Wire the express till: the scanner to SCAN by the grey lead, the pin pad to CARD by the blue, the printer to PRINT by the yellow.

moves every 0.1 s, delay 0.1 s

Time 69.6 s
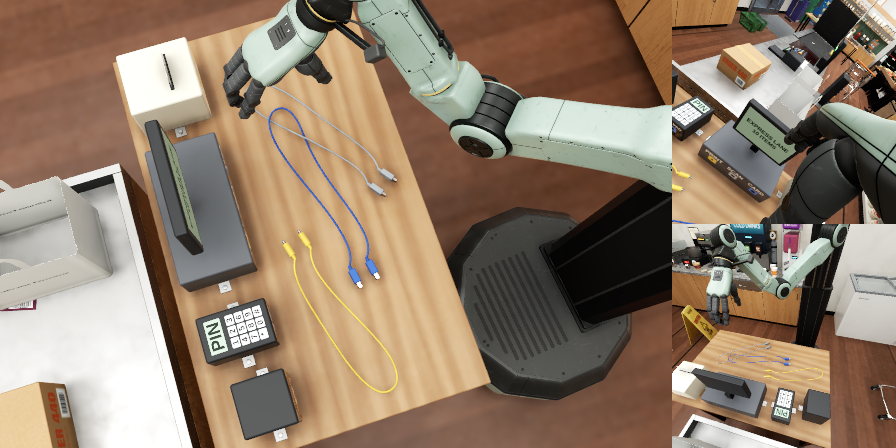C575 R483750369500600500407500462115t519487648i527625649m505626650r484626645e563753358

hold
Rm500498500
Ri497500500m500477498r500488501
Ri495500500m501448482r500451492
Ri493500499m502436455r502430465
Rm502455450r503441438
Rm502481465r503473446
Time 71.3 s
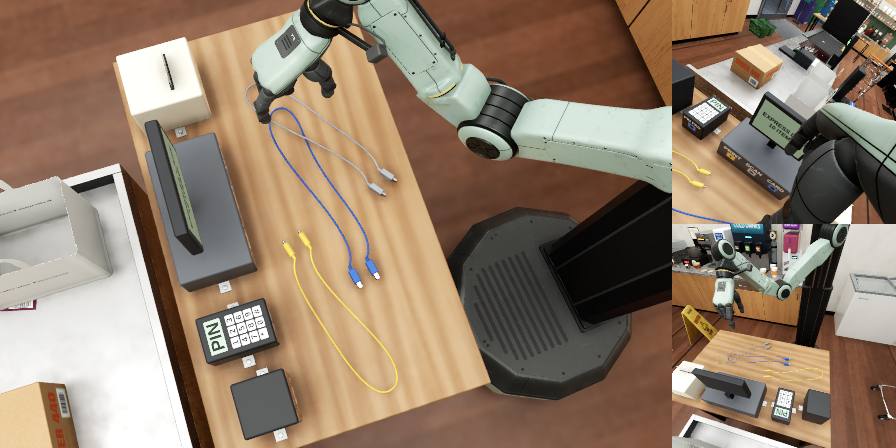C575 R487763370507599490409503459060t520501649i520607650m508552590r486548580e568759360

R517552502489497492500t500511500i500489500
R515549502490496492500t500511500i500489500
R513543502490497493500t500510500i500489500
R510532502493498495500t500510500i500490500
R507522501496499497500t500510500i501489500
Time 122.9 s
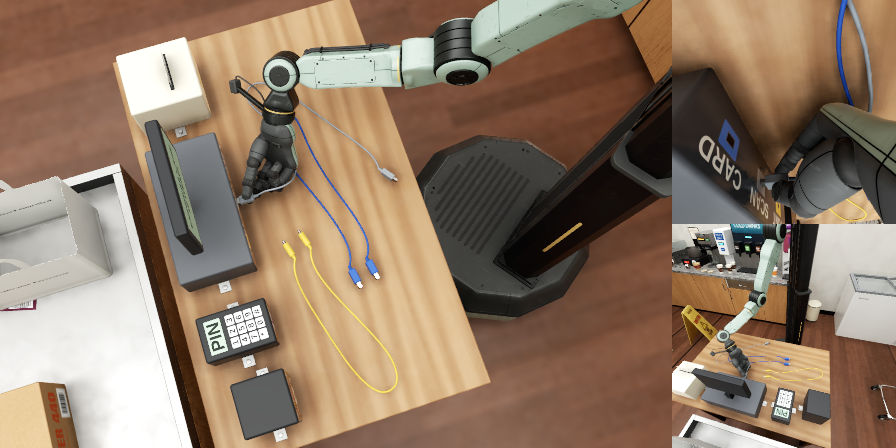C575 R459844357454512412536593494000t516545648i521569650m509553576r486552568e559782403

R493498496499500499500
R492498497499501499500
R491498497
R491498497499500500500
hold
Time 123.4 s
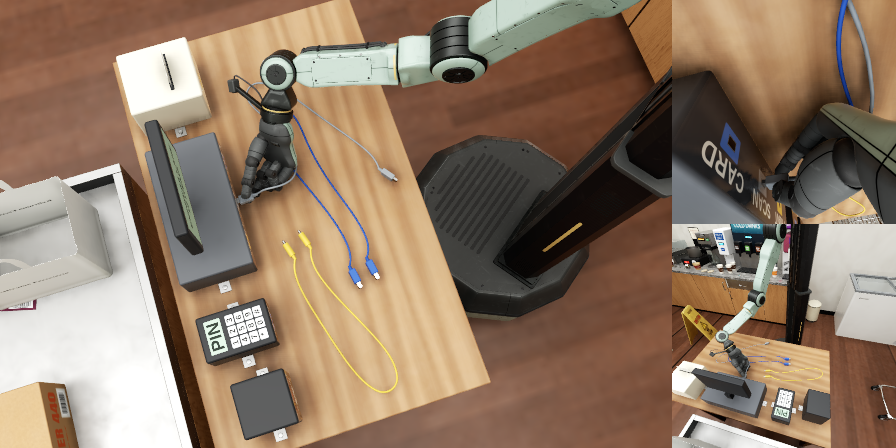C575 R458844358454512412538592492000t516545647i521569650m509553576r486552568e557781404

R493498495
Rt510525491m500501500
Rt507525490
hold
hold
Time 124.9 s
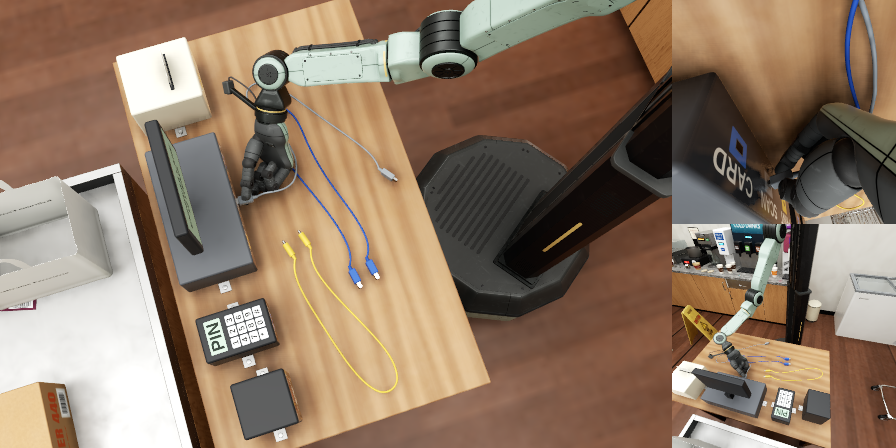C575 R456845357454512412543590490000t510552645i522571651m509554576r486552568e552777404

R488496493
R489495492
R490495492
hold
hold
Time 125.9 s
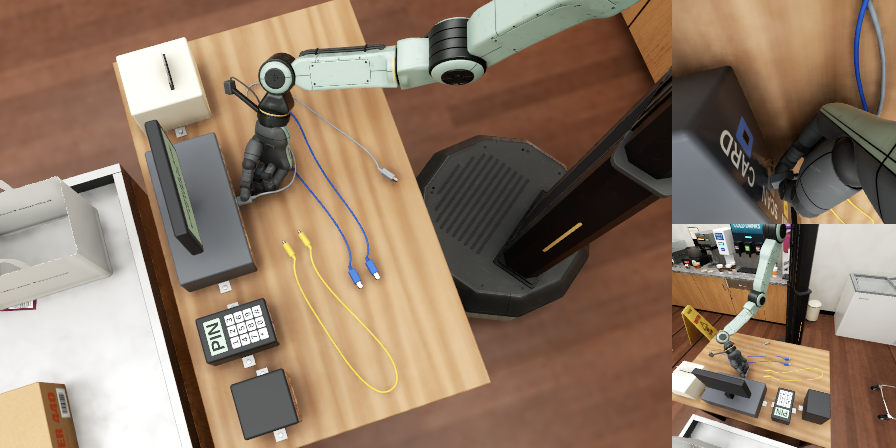C575 R456844357454512412530595497000t511549645i522570650m508553580r487551570e559781403

Rt507486502i498510500m500500503r500499506
Rt502494501i499505501m500500503r500500502
R500500501t500499500
R500501501i500499500m500500503
R500500502
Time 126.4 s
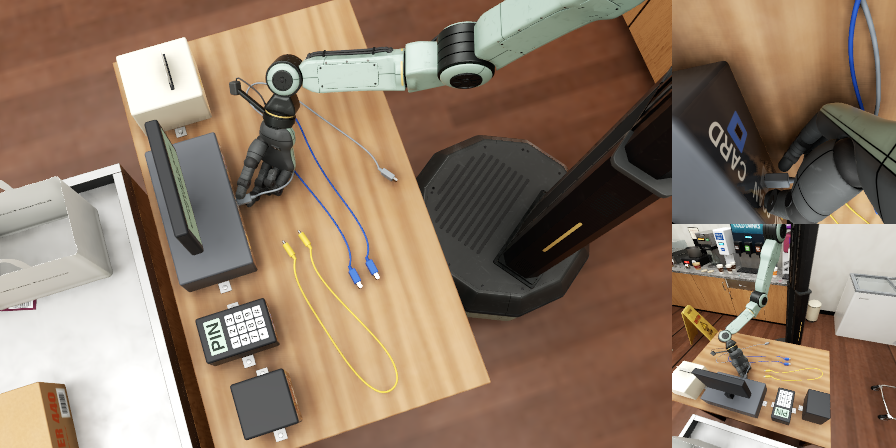C575 R457844357454511412527596498015t520532649i520580650m508552587r487549579e562783402

R500500504
R500500510
R500499517
R500495523
R500490528
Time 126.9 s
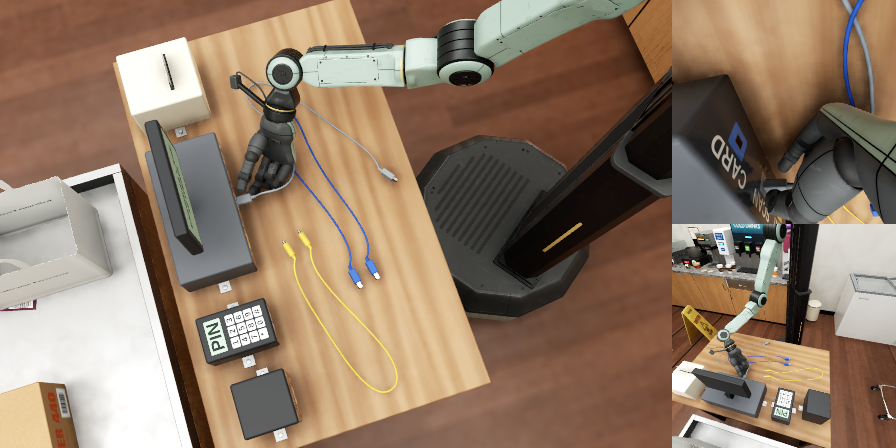C575 R458844361454511412527596498014t520533648i520579650m508552589r487549579e562783404

R502485528500499501500
R506481525501497504500
R511481520501493508500
R516484514501489513500
R519488508502485518500
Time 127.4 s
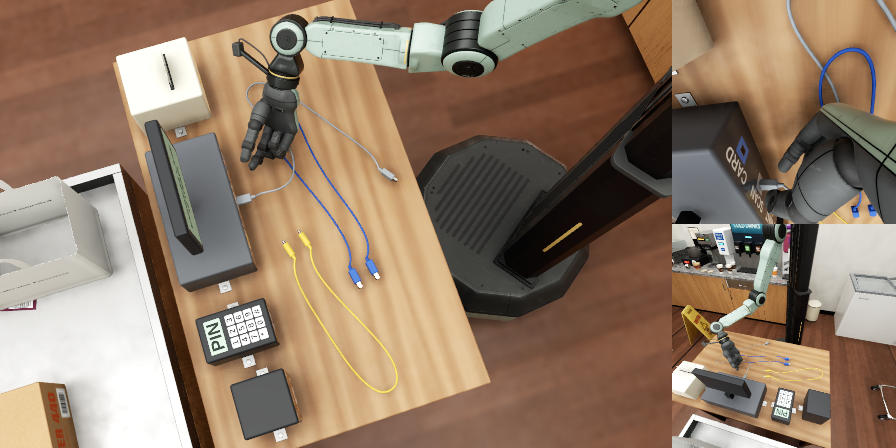C575 R461836375458510410522598501014t520533648i520579650m508552589r487549579e565785409

R523494505503482522500
R524497503503480524500
R524499503503479525500
R524500502503479525500
R524500502503479525500
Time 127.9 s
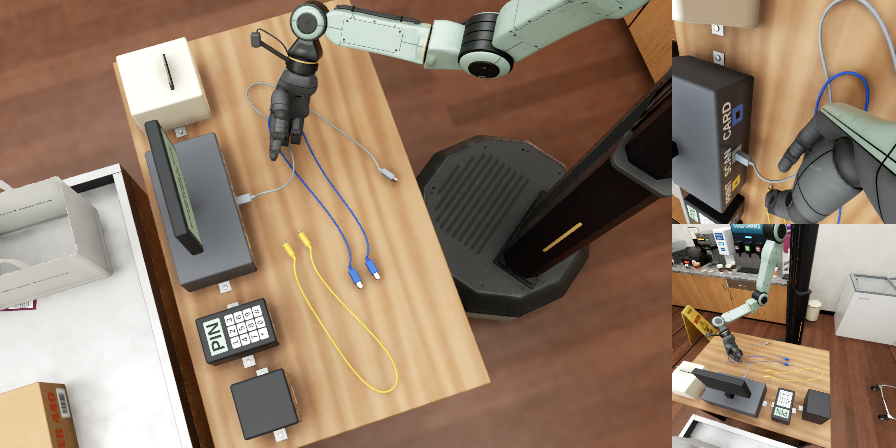C575 R474832377488505401479598507014t520533648i520579650m508552589r487549579e574789411

R525501502503478524500
R525501501503478524500
R525501501503479525500
R525501501503479525500
R525501501503479525500
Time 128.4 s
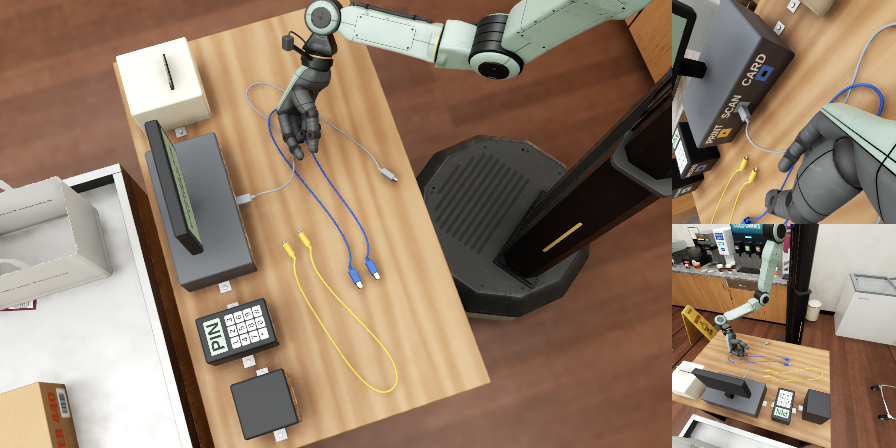C575 R489833378524515404436577497014t520533648i520579650m508552589r487549579e580791411

R526502500503479525500
R526503500503479524500
R526504500503479524500
R527504500503478524500
R527504500503478525500
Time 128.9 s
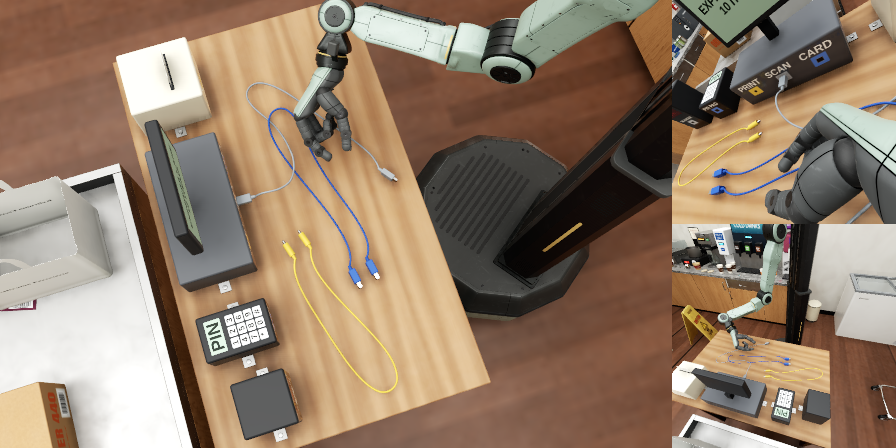C575 R505836378547539421414542470014t520533648i520579650m508552589r487549579e586794410

R526505500502480523500
R523505500502483520500
R518504500502486515500
R512502500501490510500
R507502500500495506500
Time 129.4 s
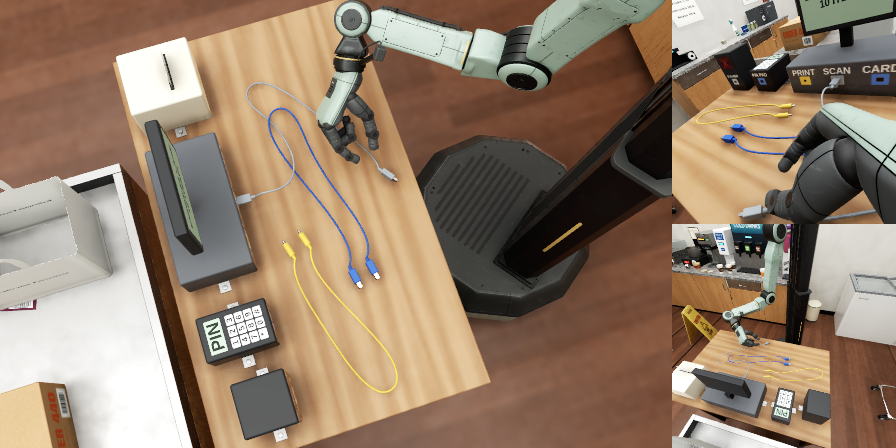C575 R518839379550564441419510442014t520533648i520579650m508552589r487549579e594796407

R502501500500498502500
hold
R500500500500500500500
hold
hold
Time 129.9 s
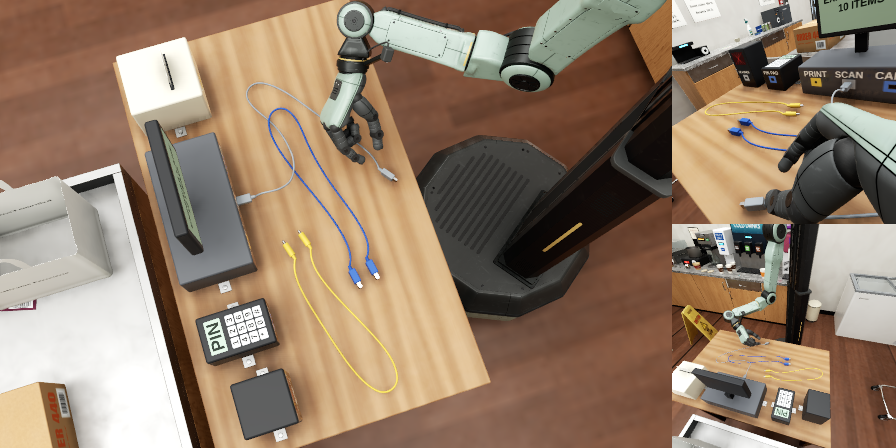C575 R520840379549566444422506438014t520533648i520579650m508552589r487549579e595796407

R503502498
R507504496
R512508492
R516512488
R517515488
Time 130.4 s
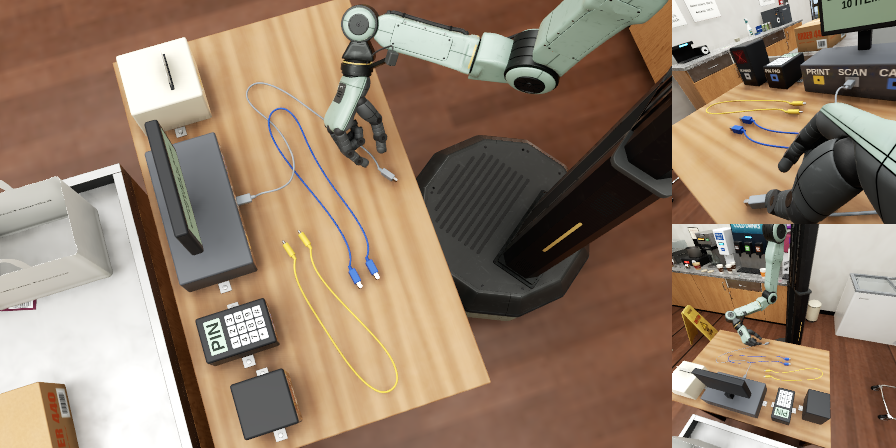C575 R522842377549567444421506438014t520533648i520579650m508552589r487549579e598797406

R515516490
R510516494
R504516497t500501500i500499500
R501512499t500504500i501496500
R500508500
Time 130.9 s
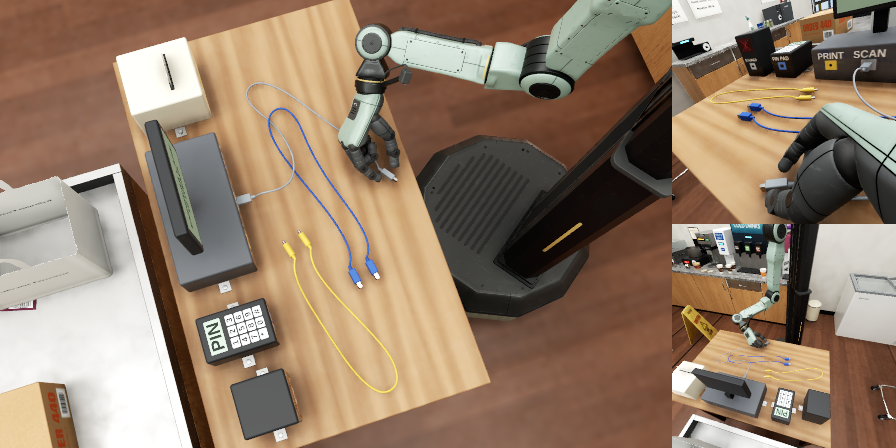C575 R529850372549566444421506438013t520533648i520579650m508552589r487549579e604797404

Rt499504500i500496500
Rt500503500i500496500
Rt500503500i500496500
Rt500503500i500495500
Rt500504500i500495500
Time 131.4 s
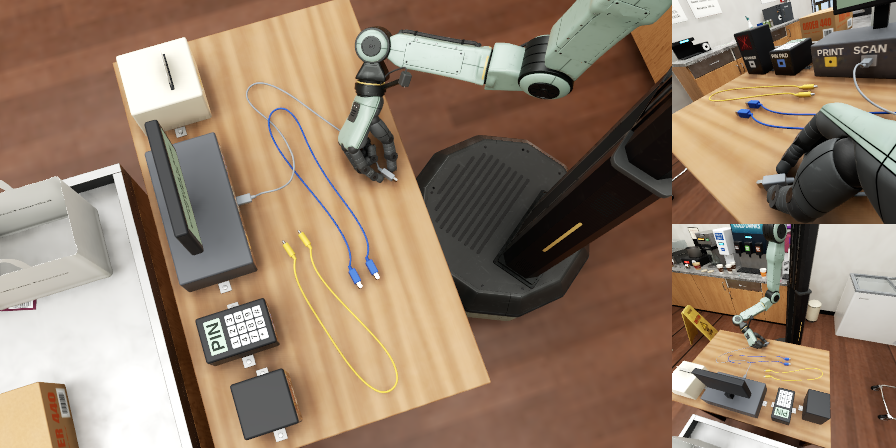C575 R529852372549566443421505438005t520539648i521573650m508552589r487549579e603797404

Ri500495500
Rt500504500i501494500
Rt500503499i501495498
Rt500508497i501491496m500500497r500500497
R501498500t501512496i502488495m500500496
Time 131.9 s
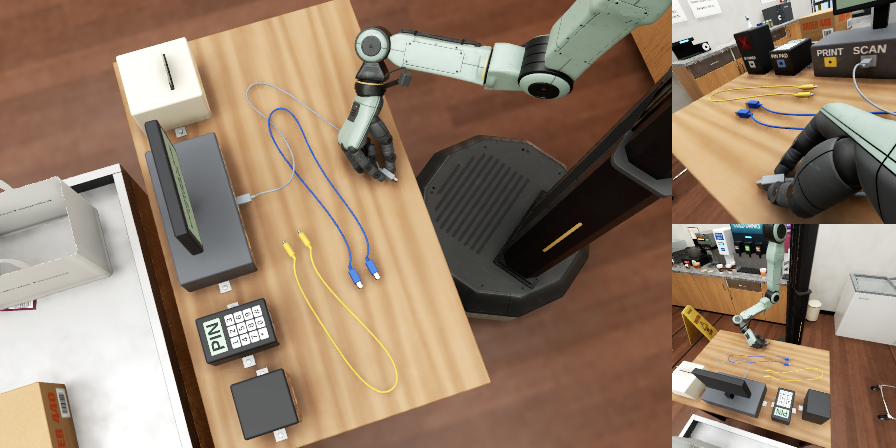C575 R529852373549567443421505439000t520541649i522569651m508552589r487549579e603797404

R500493498500500499500r500500496
R498488493500502497500t500508498i501493498m500500496r500500497
R496485487500505493500t500504499i500496499m500500496r500500497
R494484477500510487500t500505499i500495499m500500496r500500497
R492485468500514482500t501506498i501493498m500500496r500501497
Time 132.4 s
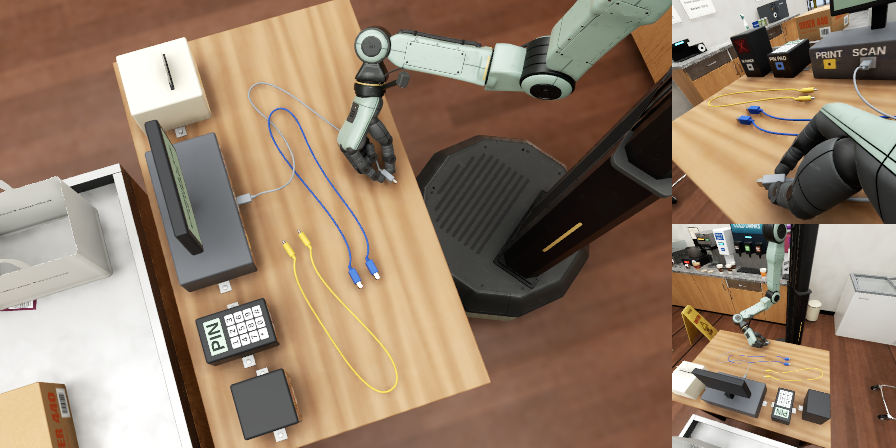C575 R528848369550564442420510441000t520542648i522569650m508553583r487549574e604797403

R490488462500517479500t501508497i502492497m500500496r500501497
R489490459500518478500t501510497i502490497r500501497
R490492458499519478500t501511497i502490497m500501497r500501497
R490493458499520478500t501512497i501489496
R491494458499520478500m500501498r500501498
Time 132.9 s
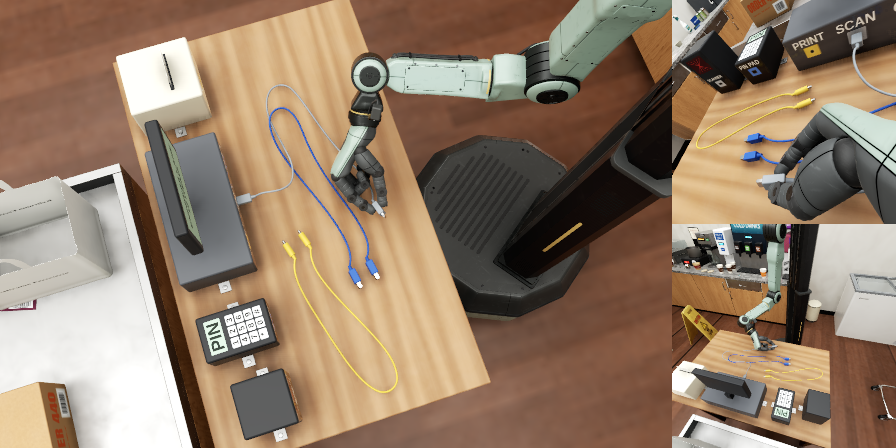C575 R522840348551543426416543467000t520542648i522568650m508553578r486550569e605798401

R491495458499520478500i501488496r500501499
R492496459499520478500i502488496
R492497459499520479500
R491498459499519480500
R491498459499520480500
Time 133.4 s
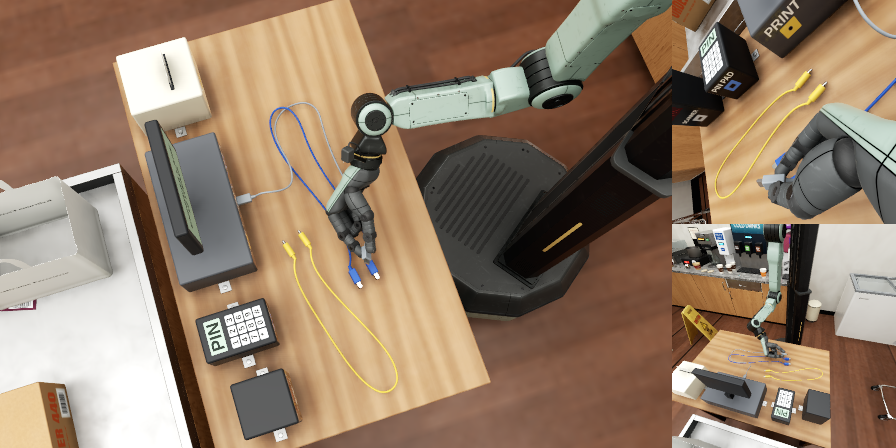C575 R516837325534523409434575494000t520542648i522568650m508554576r486551568e604797398

R492499459499520479500
R493500459499520479500
R493500459499520480500
R493501460498520481500
R493501459498520481500
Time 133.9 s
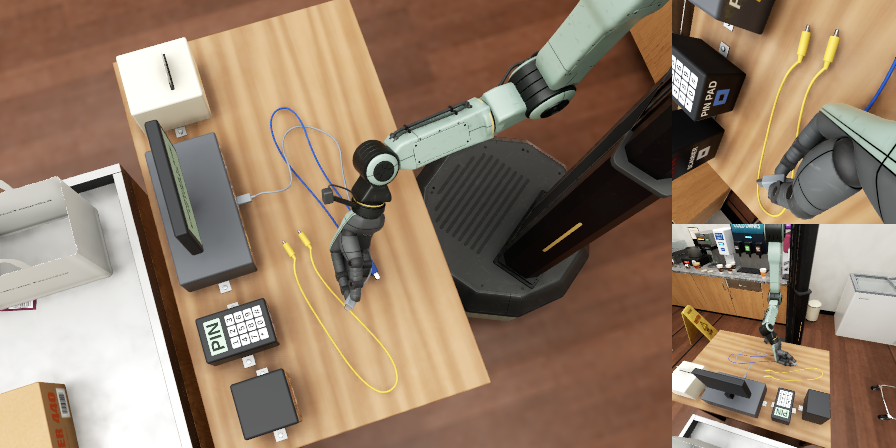C575 R510836301505512401468594510000t520542648i522568650m508554576r486551568e598796393

R493502458498520480500
R493503458498520480500
R493504457498521480500
R492505457498521481500
R490507460498519483500
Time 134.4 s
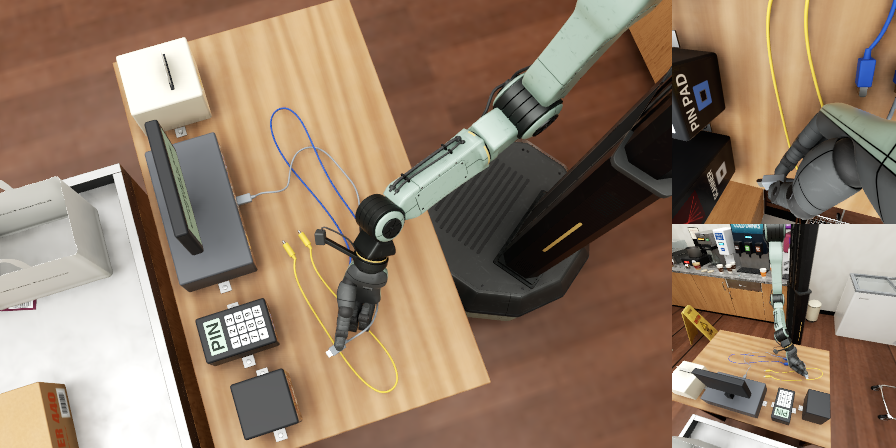C575 R504837278471511405508599509000t520542648i522568650m508554576r486551568e590793381

R489509466499516485500
R488509476499511489500
R489509486499506494500
R491508494
R494505499501501499500
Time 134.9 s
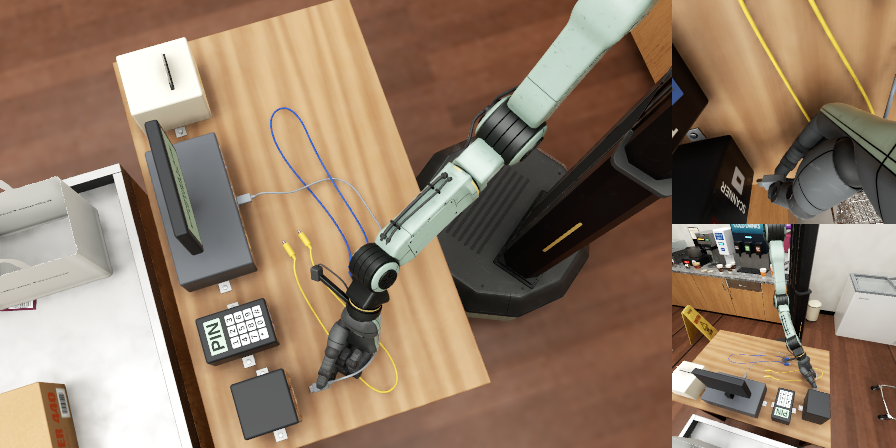C575 R497842262451516414532595500000t520542648i522568650m508554576r486551568e580786367

R497502501t501510497i502489496
Rt500506498i501493498
R500500500t500505499i501494499m500500501
Rr500500501
Rm500499502r500499502
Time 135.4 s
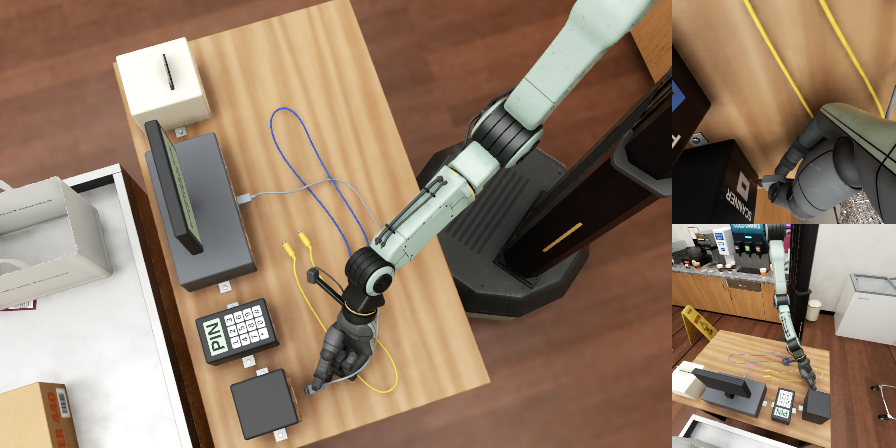C575 R496844262451518415533594500001t519542648i522568650m508554576r486551568e578785366

R497501498498500502500t501507499i501493498
R495502497497500503500
R494502498497500502500
R493501498498500502500
R494501498499500501500t501508498i501492498m500500501
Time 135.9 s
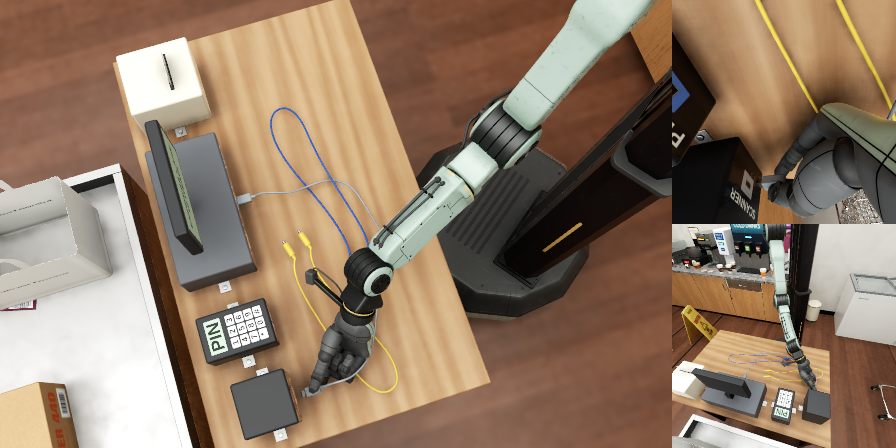C575 R494844261450513414530595497000t519542649i522568651m508553578r486550570e577784365

R495500498
R496500499
R496499499
R497500500
R497499500
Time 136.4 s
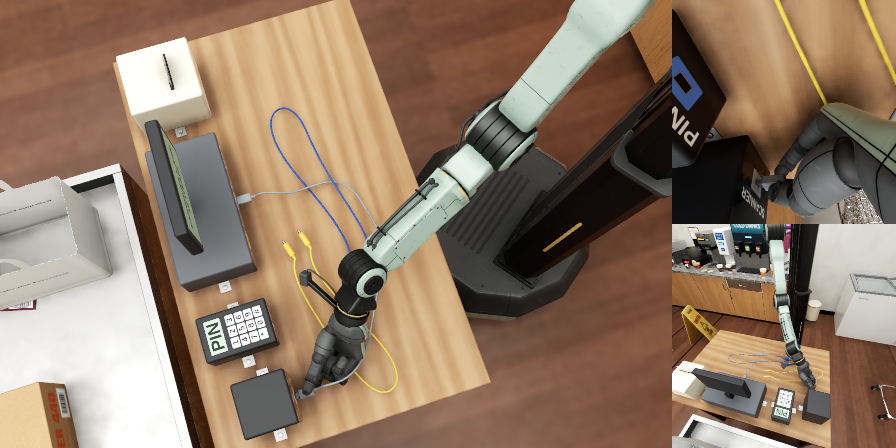C575 R491844260450512414529596496000t519542649i522568651m508553579r486550570e575782364

R497498498t501509498i502490497m500500499
R498498497t501511497i502488496m500501498r500501499
R497499497t502512497i502487496
Rt502513496i502486495r500501498
Rt503514496i503484495m500500499
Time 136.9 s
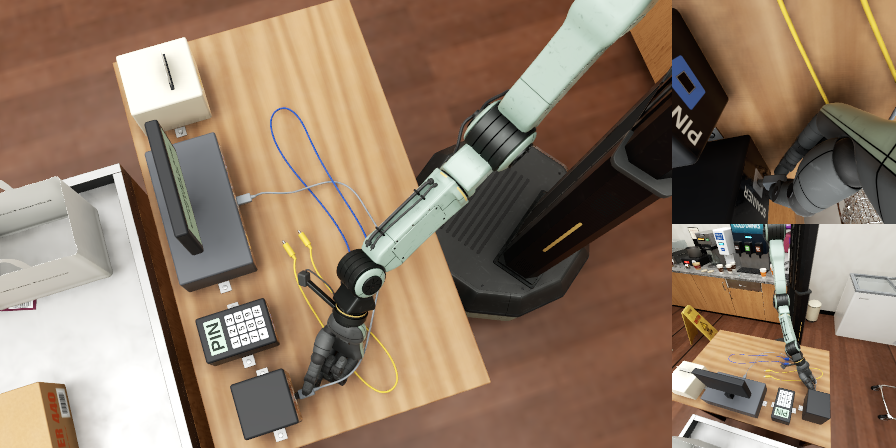C575 R490844260450512414529596496000t518543649i522568651m508554577r486551569e574782363

R497499498t503515495
Rm500500499
Ri502483494
hold
Rt503516495i503480493
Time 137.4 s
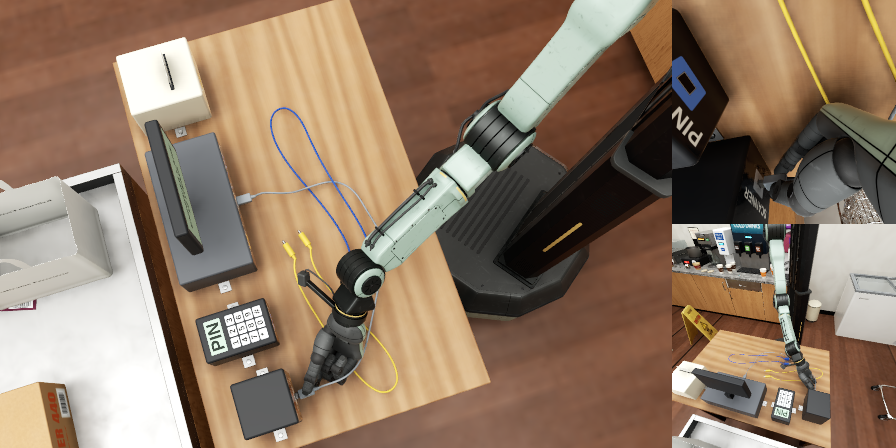C575 R490844260450512414529596496000t518544649i522569651m508554576r486552567e574782363

R496499498499500499500t504524491i505473489
R495498498498501497500t504525491
R494498498498501497500i505472488
R493497498497501497500
R493496496497501497500
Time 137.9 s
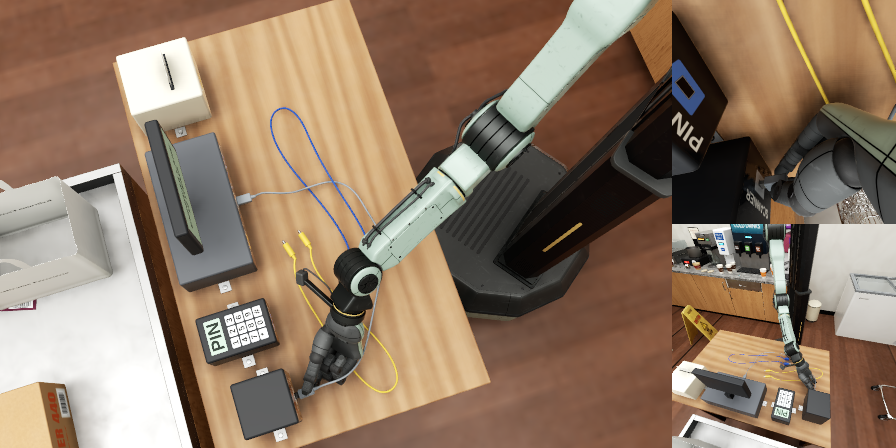C575 R490845260450512414533594495000t517544648i522568651m508554576r486552567e573781363

R494496495498501497500
R494497494498501497500
R493497494498500497500
R493497494498500499500
R492498495
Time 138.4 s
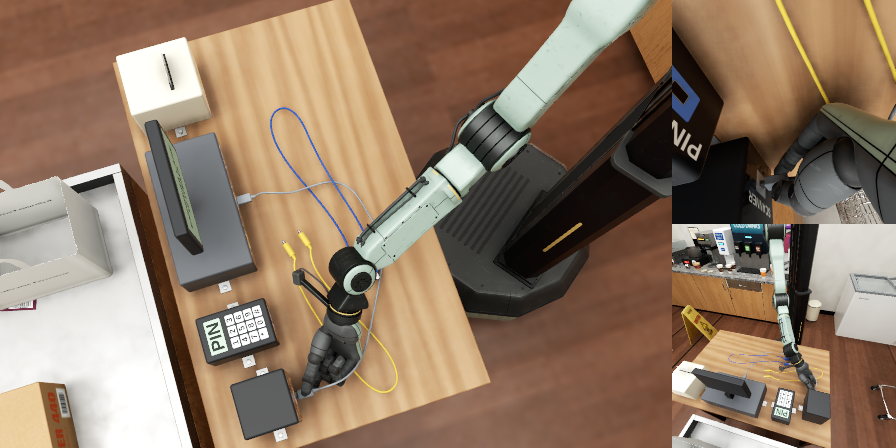C575 R490844260451513414539592491000t516545648i522568651m508554576r486552567e570780362

R492498496
R491497497
hold
R493496497
hold
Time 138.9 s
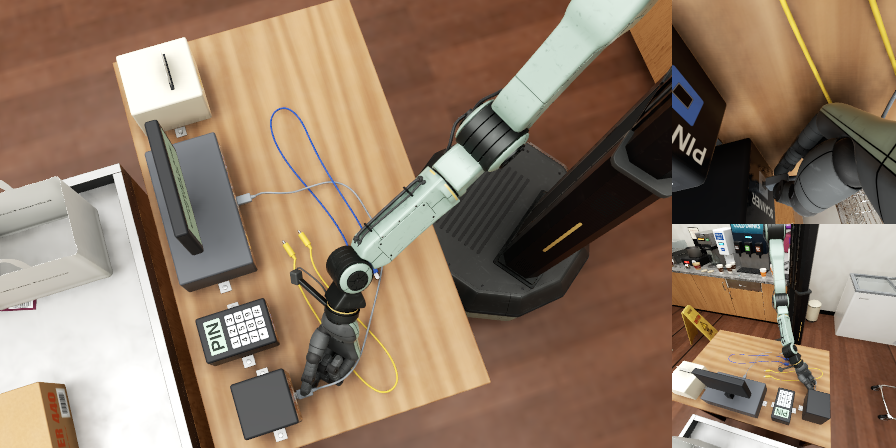C575 R489845260451512414539592490000t514545648i522568651m508554576r486552567e570779362

hold
R492495495499501500500t508527489i505468485
R491495495499501499500t509532486i506464482
R490494494499501499500t509532486i506463482
R489494493498501499500
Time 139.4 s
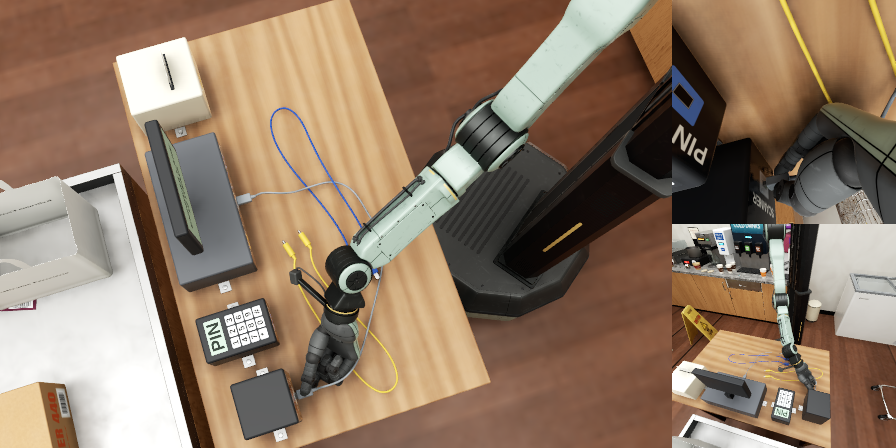C575 R489845260451513414540591490000t514546647i522569651m508554576r486552567e569779362

R488494493
R487493494498501500500
R486493495498501500500
R486494495498501500500
R486494494
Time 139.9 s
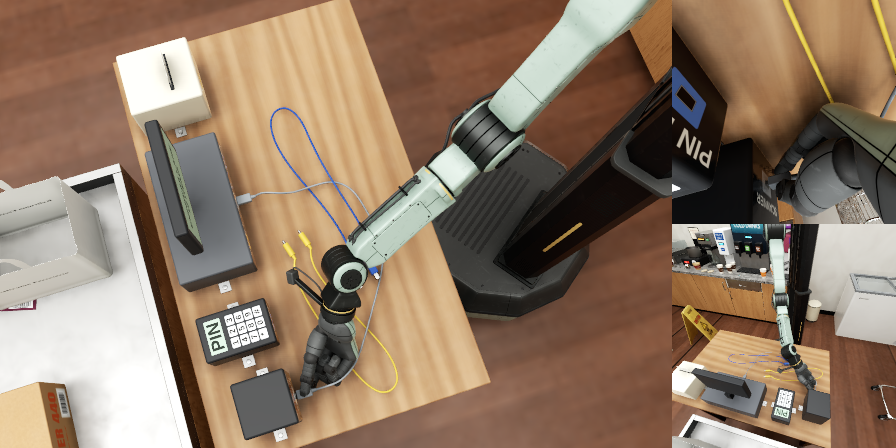C575 R488844260451513414543589489000t512548646i522570652m508554576r486552567e567777361

R488495492
hold
hold
hold
R494496495504500510500t511525490i506465484m500500501r500500501
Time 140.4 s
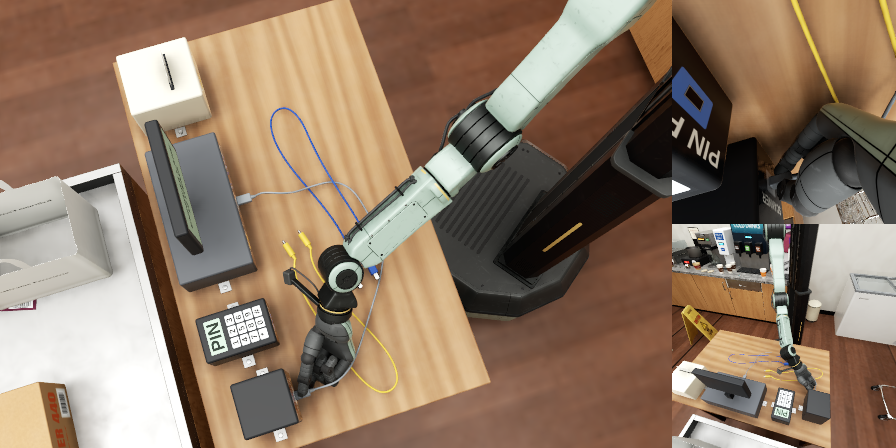C575 R486844259451513414544589488000t511549646i522570652m508554576r486552567e565776360

R499498496508499517500t509510497i502482492m500499506r500498505
R502499497505499512500t508492501i499502497m500500508r500497509
R504500498501500505500t507486502i499509499m500499511r500500508
Rt507486502i499510499r500499507
R503500501t503490501
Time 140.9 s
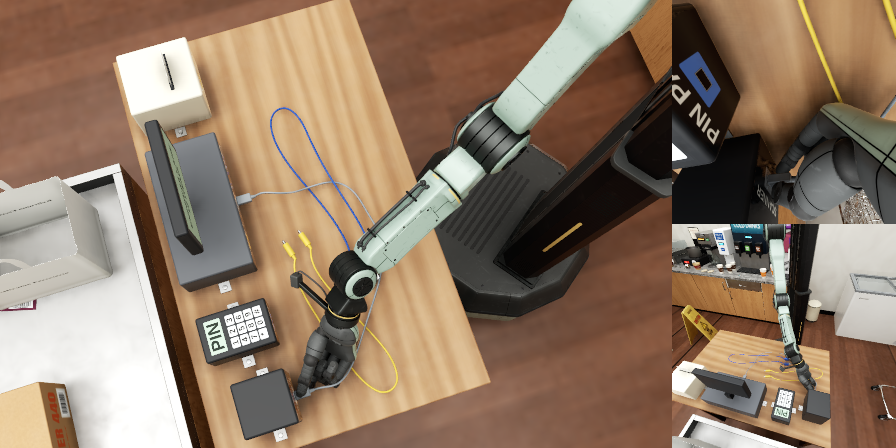C575 R487844259450511414529596496003t518541648i521573650m508553585r487549576e571780361

R501499501500500500500t501495500i500502500m500500502r500498504
Rt500497500
R500500500
R501500503r500501500
R501499507t500500501r500501499
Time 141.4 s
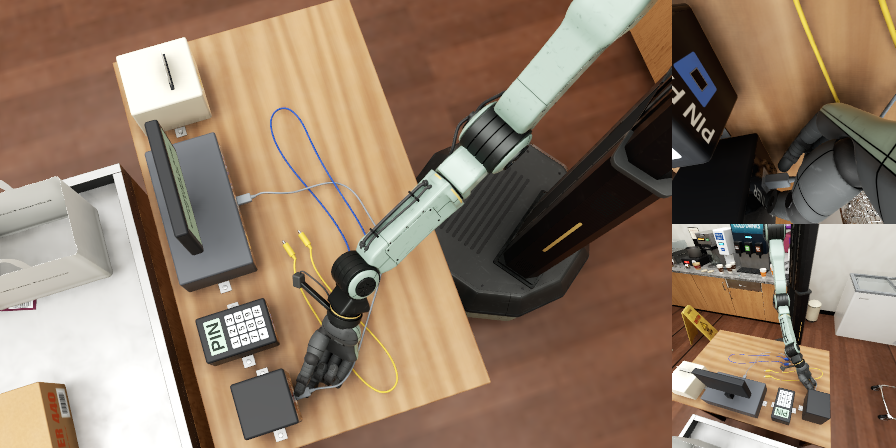C575 R488844259450511414529596496015t520532648i521579650m508553590r487548581e572780362

R501499514t500501500
R500496520t500502500
R500491526
R501486528500499501500
R503481528501498503500
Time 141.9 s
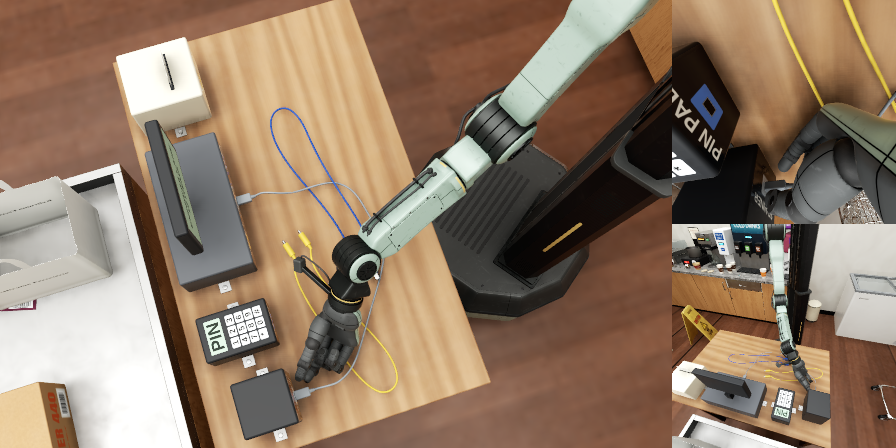C575 R488842268450512414529596496014t520533649i521579650m508553590r487549580e576785369

R506478527502495506500
R507481527504491512500
R509486526506488517500
R509492527508485521500
R509496528509482523500
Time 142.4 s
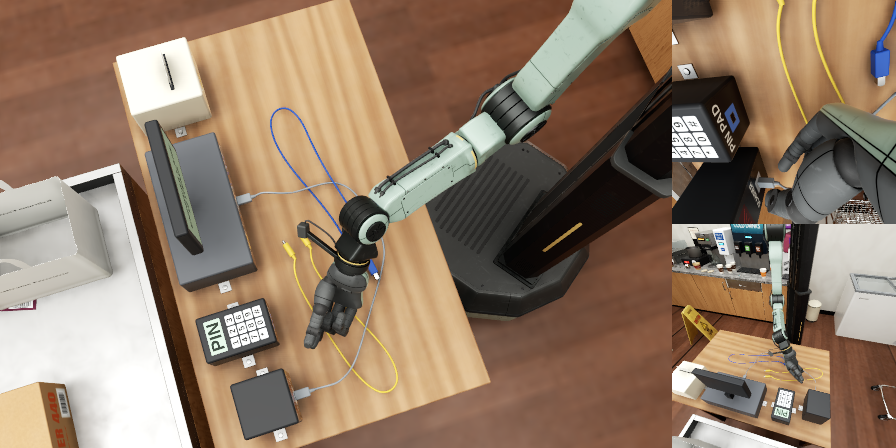C575 R492833283460511409513599506014t520533649i521579650m508553590r487549580e586792380

R509498529509481524500
R509499529509481525500
R510501528509481525500
R510501528509481525500
R510501528510481525500
